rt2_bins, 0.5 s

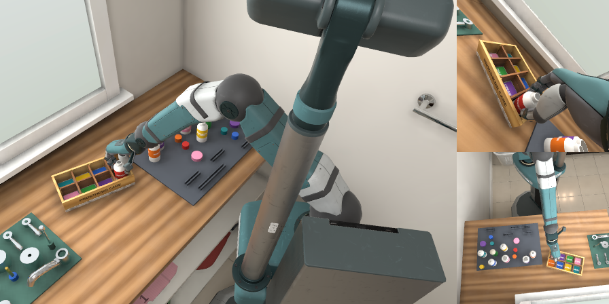R 308 591 75, -1 1 -100, 43 90 1, 33, tips 15 22 124, 24 71 125, 7 71 125. Base. Camera -402 282 1013, 67 -3 -75, 8 -99 11

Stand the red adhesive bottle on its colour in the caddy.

0 128 128 128 128 128 128 142 127 117 130 129 135 129 128 134 129 128 128 128
